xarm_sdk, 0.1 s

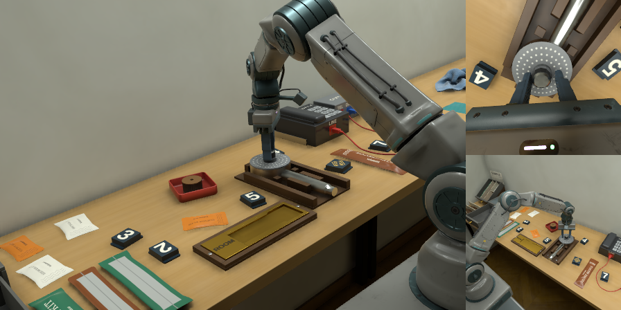R 662 -150 70, 0 0 -100, -59 81 0, 37. Camera -254 667 571, 74 -56 -38, -63 -77 -8
arm.set_servo_cartesian([662.1, -149.7, 70.5, -179.9, 0.2, -144.1])
arm.set_gripper_position(286)

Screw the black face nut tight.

arm.set_servo_cartesian([662.4, -150.9, 71.4, -179.9, 0.1, -117.1])
